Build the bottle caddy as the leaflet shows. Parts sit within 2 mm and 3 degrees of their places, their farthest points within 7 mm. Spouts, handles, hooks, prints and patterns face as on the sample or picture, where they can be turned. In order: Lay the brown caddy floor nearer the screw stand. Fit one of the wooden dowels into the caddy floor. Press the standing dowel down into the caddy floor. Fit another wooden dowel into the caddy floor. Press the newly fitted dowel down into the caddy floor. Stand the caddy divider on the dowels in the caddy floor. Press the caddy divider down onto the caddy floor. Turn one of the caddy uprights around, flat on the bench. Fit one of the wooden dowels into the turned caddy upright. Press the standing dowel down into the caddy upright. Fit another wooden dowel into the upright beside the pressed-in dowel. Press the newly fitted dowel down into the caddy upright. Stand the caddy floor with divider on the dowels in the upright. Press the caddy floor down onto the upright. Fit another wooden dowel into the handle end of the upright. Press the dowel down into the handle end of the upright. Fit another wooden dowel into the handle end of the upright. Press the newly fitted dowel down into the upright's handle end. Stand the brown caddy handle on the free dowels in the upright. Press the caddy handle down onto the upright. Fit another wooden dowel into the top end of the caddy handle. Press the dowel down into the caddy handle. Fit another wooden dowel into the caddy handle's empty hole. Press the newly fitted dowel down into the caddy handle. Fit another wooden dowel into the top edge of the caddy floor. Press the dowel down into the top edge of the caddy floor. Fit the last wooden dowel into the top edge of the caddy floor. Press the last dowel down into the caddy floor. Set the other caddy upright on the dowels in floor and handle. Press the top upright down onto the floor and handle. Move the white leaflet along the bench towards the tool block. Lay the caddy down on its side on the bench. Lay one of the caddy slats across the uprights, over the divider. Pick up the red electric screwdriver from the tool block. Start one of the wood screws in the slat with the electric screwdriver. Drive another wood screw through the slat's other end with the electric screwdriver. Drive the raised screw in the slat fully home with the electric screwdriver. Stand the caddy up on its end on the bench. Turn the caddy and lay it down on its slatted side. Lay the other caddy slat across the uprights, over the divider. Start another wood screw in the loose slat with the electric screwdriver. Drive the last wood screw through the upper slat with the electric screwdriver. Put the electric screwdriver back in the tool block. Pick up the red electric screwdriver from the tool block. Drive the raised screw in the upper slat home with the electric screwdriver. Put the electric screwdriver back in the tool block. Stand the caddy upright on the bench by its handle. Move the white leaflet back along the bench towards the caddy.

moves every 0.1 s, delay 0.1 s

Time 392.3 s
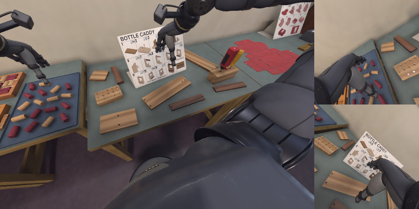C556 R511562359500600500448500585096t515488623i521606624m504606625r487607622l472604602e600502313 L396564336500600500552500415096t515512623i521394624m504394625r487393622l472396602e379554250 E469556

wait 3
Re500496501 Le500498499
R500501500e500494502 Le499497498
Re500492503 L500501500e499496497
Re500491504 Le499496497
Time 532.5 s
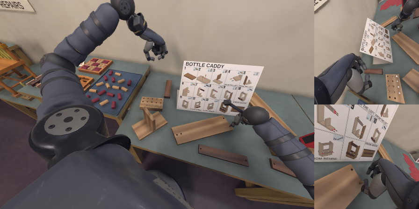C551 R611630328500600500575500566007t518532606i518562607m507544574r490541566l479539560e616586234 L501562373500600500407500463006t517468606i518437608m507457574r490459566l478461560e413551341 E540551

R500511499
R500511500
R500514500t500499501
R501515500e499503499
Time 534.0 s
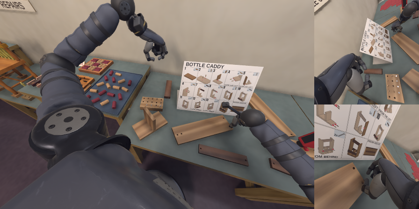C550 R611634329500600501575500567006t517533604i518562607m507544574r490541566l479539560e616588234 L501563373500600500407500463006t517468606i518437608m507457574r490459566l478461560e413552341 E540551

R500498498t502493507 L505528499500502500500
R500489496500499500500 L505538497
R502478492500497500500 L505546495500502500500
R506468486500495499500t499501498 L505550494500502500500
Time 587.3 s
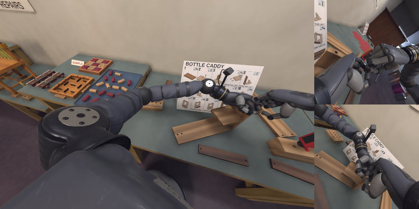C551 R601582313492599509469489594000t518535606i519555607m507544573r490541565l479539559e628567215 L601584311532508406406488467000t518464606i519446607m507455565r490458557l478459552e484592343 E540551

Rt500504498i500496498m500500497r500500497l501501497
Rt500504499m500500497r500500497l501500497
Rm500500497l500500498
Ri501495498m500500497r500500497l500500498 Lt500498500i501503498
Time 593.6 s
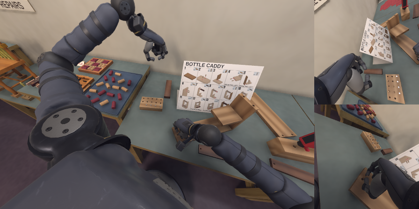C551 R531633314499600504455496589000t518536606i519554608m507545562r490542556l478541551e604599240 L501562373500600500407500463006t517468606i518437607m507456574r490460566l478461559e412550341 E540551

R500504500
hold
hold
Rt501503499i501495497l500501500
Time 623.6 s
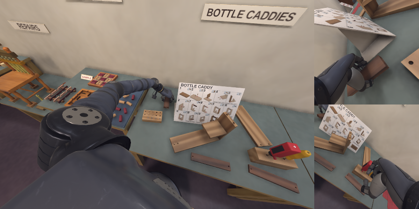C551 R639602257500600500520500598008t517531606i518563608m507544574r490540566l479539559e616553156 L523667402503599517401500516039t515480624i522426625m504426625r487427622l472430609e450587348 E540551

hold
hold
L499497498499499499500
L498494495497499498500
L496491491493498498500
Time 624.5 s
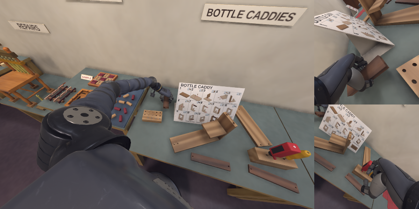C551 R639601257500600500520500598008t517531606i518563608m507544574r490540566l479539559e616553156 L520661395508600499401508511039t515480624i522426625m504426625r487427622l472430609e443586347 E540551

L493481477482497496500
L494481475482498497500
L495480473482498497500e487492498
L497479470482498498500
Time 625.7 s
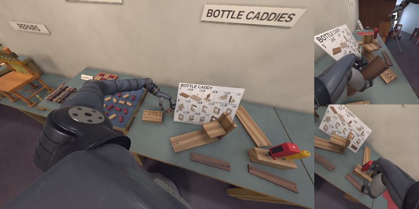C551 R639602257500600500520500598008t517531606i518563608m507544574r490540566l479539559e617553156 L521637352517569429401514490039t515480624i522426625m504426625r487427622l472430609e429582344 E540551

L513489459482498501500e497504497
L514491457482497501500e498507496
L515492456482497500500e497512492
L513496457482497500500e498520488
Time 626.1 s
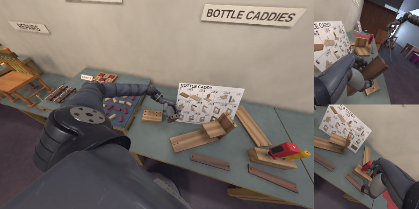C551 R639602257500600500520500598008t517531606i518563608m507544574r490540566l479539559e616553156 L527632334519548414402509484039t515480624i522427625m504426625r487427622l472430609e428585342 E540551

L512500461483497501500e499525485
L510506468484496501500e500527483
L507510476486497500500e502526483
L504512486489498500500e503521485
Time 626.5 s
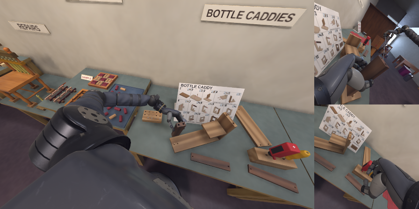C551 R639602257500600500520500598008t517531606i518563608m507544574r490540566l479539559e616553156 L532632318523526406403503477039t515480624i522427625m504426625r487427622l472430609e428596335 E540551

L502512493493498500500t502465489i499520495m500511497e503516489
L501509497e502511492
L500505498499500500500e501507494
L500502500
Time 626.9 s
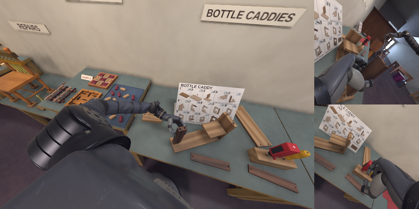C551 R639602257500600500520500598008t517531606i518563608m507544574r490540566l479539559e616553156 L533636315525517405403501475039t515480624i521427625m504427625r487427621l472430609e429601331 E540551

hold
hold
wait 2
L500501500
L500503500500499499500e500506495
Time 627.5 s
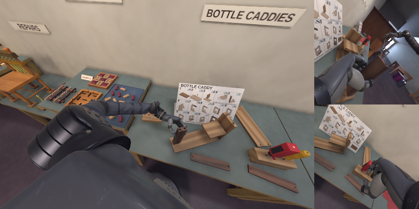C551 R639602257500600500520500598008t517531606i518563608m507544574r490540566l479539559e616553156 L533637315525517405403501475039t515481624i521427625m504427625r487427621l472430609e429602331 E540551

L500505500500498498500e500510491
L500507500e500510491
L500506500500499499500
L500504500
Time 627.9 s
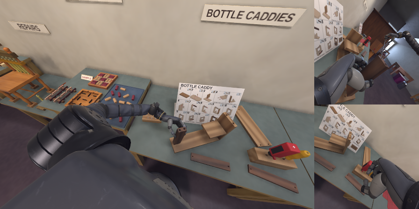C551 R639602257500600500520500598008t517531606i518563608m507544574r490540566l479539559e617553156 L533639315527517405404503473039t515481624i521427625m504427625r487427621l472430609e429605328 E540551

hold
hold
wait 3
L500502500
L500503500
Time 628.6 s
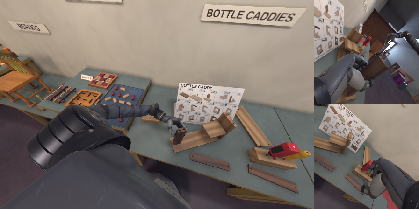C551 R639602257500600500520500598008t517531606i518563608m507544574r490540566l479539559e616553156 L533640315527517405404503473039t515481624i521427625m504427625r487427621l472430609e429605327 E540551

L500504500
L499505500
L499505500
L500504500
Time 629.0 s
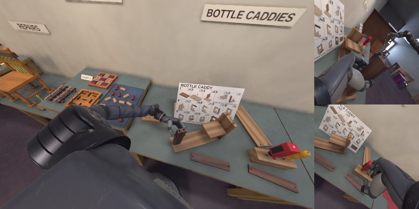C551 R639602257500600500520500598008t517531606i518563608m507544574r490540566l479539559e616553156 L533642315527516405404503473039t515481624i521427625m504427625r487427621l472430609e430606327 E540551

L500505500
L500506500
L500507500501500500500
L499507500
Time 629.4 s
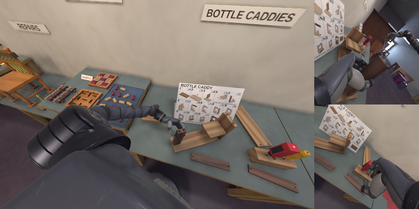C551 R639602257500600500520500598008t517531606i518563608m507544574r490540566l479539559e617553156 L534643315527516405404504473039t516481624i521427625m504427625r487427621l472430609e431607327 E540551

hold
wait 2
L500500501500500500500
hold
hold
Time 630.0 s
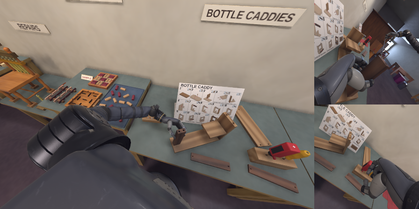C551 R639602257500600500520500598008t517531606i518563608m507544574r490540566l479539559e617553156 L534643315527517405404505474039t517481624i521427625m504427625r487428621l472430609e431607326 E540551

hold
L500500500500500500500t499464488r501506498
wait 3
Lt499474494i499514497m501507499r500504499
Lt499492499i500504500m500502500r500501500
Lt500501500i500499500m500499500r500499500l500499500
Lt500502500i500498500m500498500r500498500l500497500
Lt500503500i500497500m500497500r500497500l500496500
Lt500504500i500496500m500496500r500495500l500494500
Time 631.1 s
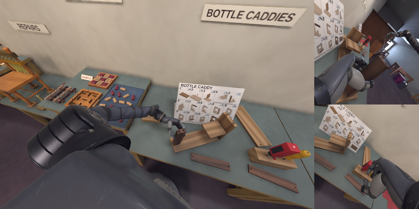C551 R639602257500600500520500598008t517531606i518563608m507544574r490540566l479539559e616553156 L534643315527517405404505474044t517484625i521424626m504425625r488426621l472427609e431607326 E540551

Lt499510500i500490500m500490500r500489500l501488500
Lt499507500i500492500m500492500
Ll501493500
Lt499500500
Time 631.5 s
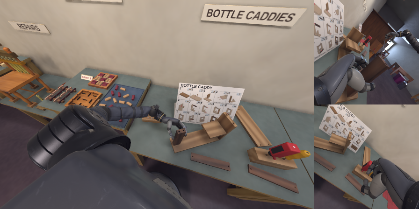C551 R639602257500600500520500598008t517531606i518563608m507544574r490540566l479539559e616553156 L534643315527517405404505474061t515492625i521415626m504416625r488415621l473414609e431607326 E540551

Ll500498500
Ll500498500
hold
Ll500499500
hold
R499500500 L500500501
R495501503500499500500 L499502503500500501500
R488502507500498500500 L498503506
R478504512500496500500 L496501511501499501500
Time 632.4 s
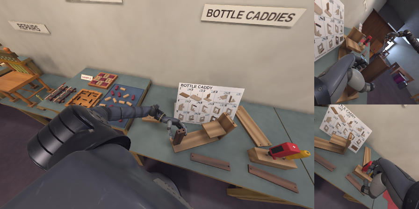C551 R636602259500600500519500598008t517531606i518563608m507544574r490540566l479539559e617553157 L533644316526517405404504474061t515491625i521415626m504416625r488415621l473412609e431607327 E540551

R469506518500495500500 L495497516502499501500
R461508522500494500500 L492494521505500502500
R456509525500493500500 L491491524508500504500
R455509526500492500500 L490487524512499505500
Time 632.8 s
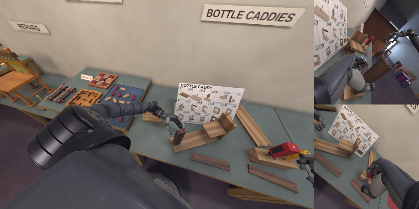C551 R621605267500600500510500600008t517531606i518563608m507544574r490540566l479539559e621559163 L530642325526524407404503473061t515491625i521415626m504416625r488415621l473412609e430603330 E540551

R455509526500492500500 L489484523515499506500
R454508526500492500500 L488482522516499506500
R454508526500492501500 L487480521517499506500
R455509526500492501500e508520540 L486479521517499506500
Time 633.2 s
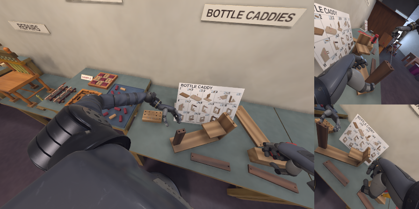C551 R601609279500600500498500600008t517531606i518563608m507544574r490540566l479539559e625569178 L525635334525548416404501472061t515491625i521415626m504416625r488415621l473412609e423591335 E540551

R455509526500492500500e505521543 L487479521517499506500
R454508526500492500500e502523546 L487479520516498506500
R454509526500492500500 L487480520516498506500
R454508526501492500500 L487480520517499506500
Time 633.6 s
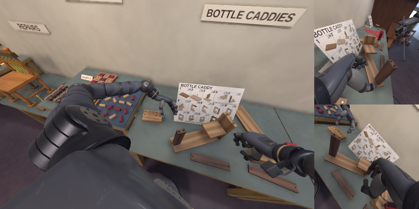C551 R582613290500600499486501599008t517531606i518563608m507544574r490540566l479539559e626579198 L519627344521569431405499470061t515491625i521415626m504416625r488415621l473412609e416578338 E540551

R454508526501493500500 L487479520517499506500
R454507526500493500500 L486479520516499506500
R454506526500493500500 L486480520516499506500
R454505526500493500500 L487480521517498506500
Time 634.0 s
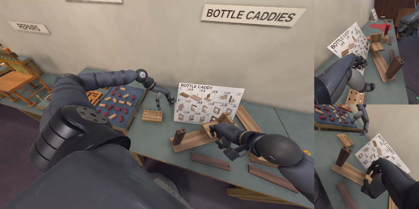C551 R562616301500600500475500597008t517531606i518563608m507544574r490540566l479539559e621587220 L513619353515585450405498468061t515491625i521415626m504416625r488415621l473412609e411568338 E540551

R454505526501494500500 L487479521517498506500
R454505526501494500500e477507545 L486479520517499505500
R456507524500493500500 L486479520517499505500
R462509521500493500500 L487479520517499506500
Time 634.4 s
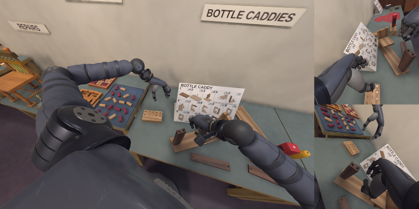C551 R543619312500600500466500594008t517531606i518563608m507544574r490540566l479539559e611591239 L507611363509596474406499465061t515491625i521415626m504416625r488415621l473412609e407560336 E540551

R470510517501493501500 L487481519516499506500
R481509511501495501500 L489483517514499505500
R489507505500497500500 L491485514512499504500
R495504502500498500500 L494490510509499503500
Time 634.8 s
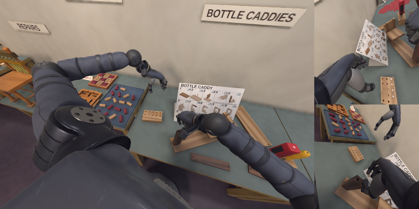C551 R533623317500600500459500591008t517531606i518563608m507544574r490540566l479539559e604593246 L502604372502600495407500464061t515491625i521415626m504416625r488415621l473412609e405555335 E540551

L496494506505500501500
L498498502502500500500
L500499501501500500500
hold
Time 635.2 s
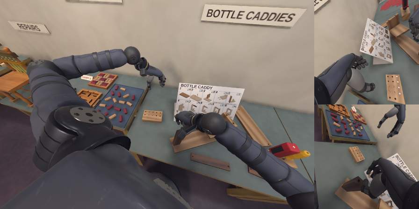C551 R533623318500600500458500591008t517531606i518563608m507544574r490540566l479539559e604593247 L501602374501600500407501463061t515491625i521415626m504416625r488415621l473412609e405554334 E540551

hold
L500500499
R500502499
R500505499
R500509499
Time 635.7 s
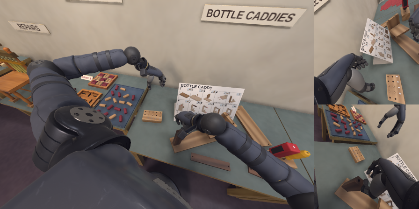C551 R533624318500600500458500591008t517531606i518563608m507544574r490540566l479539559e604593246 L501602374501600500407501463061t515491625i521415626m504416625r488415621l473412609e405554334 E540551

R500511500501500500500
R500511500 L500500500
R500511500
R500512500
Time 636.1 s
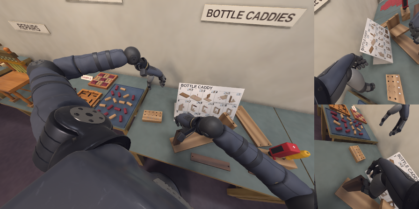C551 R532628318499600501458499591007t517531605i518563608m507544574r490540566l479539559e604596245 L501602374500600500407501463061t515491625i521415626m504416625r488415621l473412609e405554334 E540551

R501515500
R501517501t501500501
R501519501t501499502
R501519501t502499504
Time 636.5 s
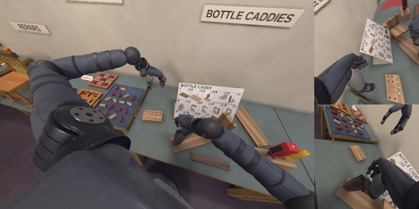C550 R533631318500600501458499591005t517534601i518563608m507544574r490540566l479539559e603597245 L501602374501600501407501463061t515491625i521415626m504416625r488415621l473412609e405554335 E540551

R501519501
Rt502496507
R500516501t502495508
Rt502494509
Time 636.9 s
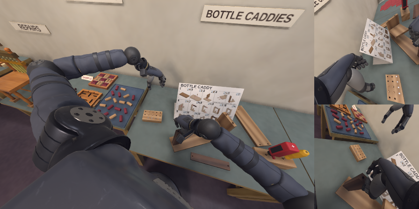C550 R533631319500600501458499591004t517535600i518563608m507544574r490540566l479539559e603597245 L501602374501600501407501463061t515491625i521415626m504416625r488415621l473412609e405554335 E540551

Rt502493510
Rt502492511
Rt502491511
Rt503490511
Rt503489511
R502518500t503488511
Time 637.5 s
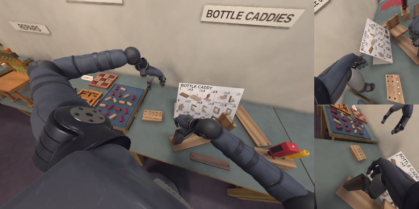C550 R532631319500600502458498591004t517534603i518563608m507544574r490540566l479539559e603597245 L501602374501600501407501463061t515491625i521415626m504416625r488415621l473412609e405554335 E540551

R502520500
R502523499t503488510
R502525499t503487510
R502527499498500500500
Rt504486512
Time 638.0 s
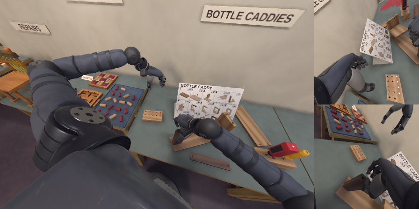C550 R532631319500600502458498591005t517534601i518563608m507544574r490540566l479539559e603597245 L501602374501600501407501463061t515491625i521415626m504416625r488415621l473412609e405554336 E540551

hold
Rt504485512
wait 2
Rt505485512 Li500499500
Rt505485512 Lt500505500i498494500m500512496r500507499l500502500
Lt500512500i496486500m501530481r500523491l502519500
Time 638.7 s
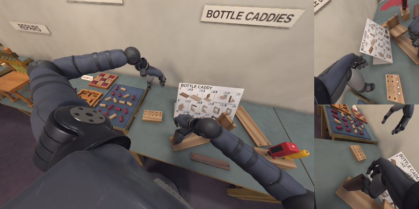C550 R532631319500600502457499590006t517533602i518563608m507544574r490540566l479539559e603597246 L501602374501600501407501463061t515492625i521413626m504418625r488416621l473413609e405554335 E540551

Rt505484512 Lt500518499i495482499m501537462r501541469l506541487
Lt500516498i496486498m502527459r502535454l506545463
Rt505484511 Lm501511473r502520457l503527453
Lm501503489r501505476
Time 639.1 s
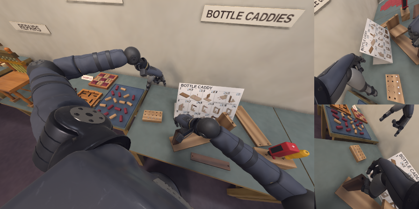C550 R532631319500600502457499590006t517532602i518563608m507544574r490540566l479539559e603597246 L501602374501600501407501463070t515511623i516395624m506456581r489459576l479463575e405554335 E540551

Lm500501494
Lm500500495l500499496
Rt505486510 Lr500500499l501500498
hold
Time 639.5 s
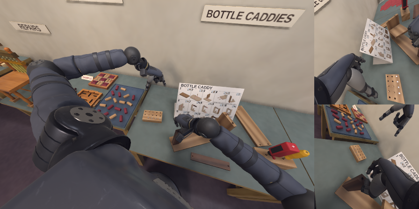C550 R532631319500600501457499590007t517531601i518563608m507544574r490540566l479539559e603597246 L501602374501600501407501463071t515512623i515396624m506456574r490460567l479461560e405554335 E540551

hold
Rt504487509
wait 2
R503526497t504488508
hold
Rt503489507 Lt500492502i499503501
R503523497t503490507 L501506503t500485501i499512501
R503520497t503490506 L500512502499498500500t500484499i500512501
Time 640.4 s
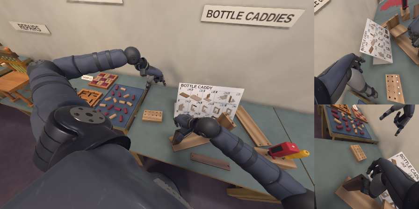C550 R532631319500600501457500590008t518531601i518563608m507544574r490540566l479539559e603597246 L501602374501600501407501463066t515508624i515398625m506456574r490460566l479461560e405554335 E540551

R503512498 L498522501499496501500t500488495i500511497
R503504497t503491505 L497531500500494501500t500490489i500510489
R505493496501502501500t502492503 L496539498500493500500t501490484i501512482
R508483494501503501500e509491497 L495544496500492500500t501490487i501510486
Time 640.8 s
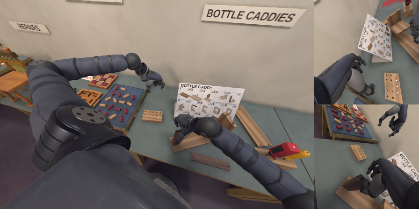C551 R532630318500600499458501591011t520527603i518563608m507544574r490540566l479539559e603596244 L499612373500600500410500457038t515490617i515416619m506456574r490460566l479461560e404554333 E540551

R515476490501504501500t499501501 L494547495501491500500t501488492i501510492
R524477486501505500500t498507501 L494549495501491500500t501490498i502511499
R534483481500507500500t498508500 L494550495500491500500t501488500i501512500
R542489477500508500500t498506500 L494549496500491500500t501492500i501505500
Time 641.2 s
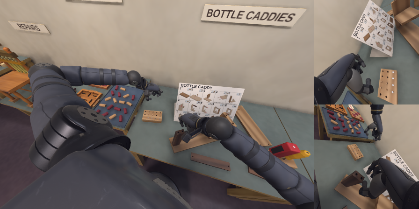C551 R540621313500600501464499593011t519527606i518563608m507544574r490540566l479539559e611592238 L497633371500600500416500446018t517477607i517430608m506456574r490460566l479461560e405559334 E540551

R546493474500507500500 L494549496500491500500i501505500
R547494472500506500500 L494548495501491500500
R546494472499506500500t500500501 L494543496501491500500t500504499i501505498r500499499e506522500
R546494473499507500500 L495536497500493500500t500503500i500502500r500499500
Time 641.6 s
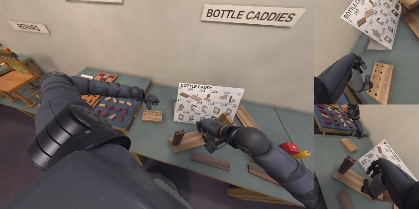C551 R560618302500600501474499597007t517532605i518563608m507544574r490540566l479539559e621587218 L494653369500600500424500435008t518470607i518436608m506457574r490460566l479461560e407569334 E540551

R546493474500507500500 L497526499500495500500t500500499i500503499
R546493474500507500500 L498517499t501491497i501508497m500500498r500500498l500500498
R546492474500508500500 L499507500501498500500t500497500i499500500m500500501r500501500l500499500
R546491474499508500500e505474453 L500502500t500495499i500503499m500500499r500500499l500500499
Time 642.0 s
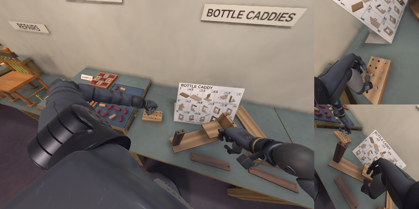C551 R579614291499600501485499599007t518531606i518563608m507544574r490540566l479539559e625579196 L493663369500600500428500431003t518468605i519442606m506457573r490460565l479461559e408573333 E540551

R546491473499508500500 Lt499502502i499495502m500500501r500500501l500500501
R546490474500508500500
R545490474500508500500 Lt500502501
R546490474500508500500
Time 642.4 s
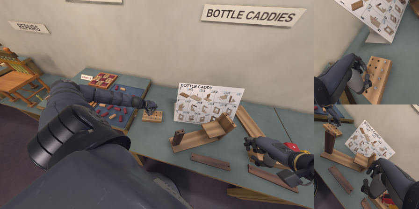C551 R599610279499600501497499600007t518531606i518563608m507544574r490540566l479539559e625568177 L493663369500600500429500430006t517468606i518438607m506457574r490460566l479461559e408574333 E540551

R546491474500508500500
R546491474499508500500
R546490474499507499500
R545490474500507500500
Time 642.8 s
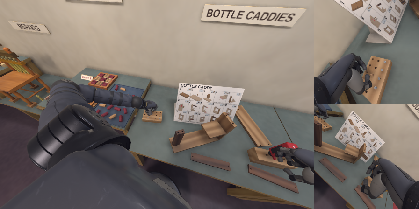C551 R619606268500600500508500600007t518531606i518563608m507544574r490540566l479539559e620559163 L493663369500600500429500430006t518468606i518437608m506457574r490460566l479461560e408574333 E540551

R541491476500507500500
R535493480500507500500
R525495486500505500500
R516497491
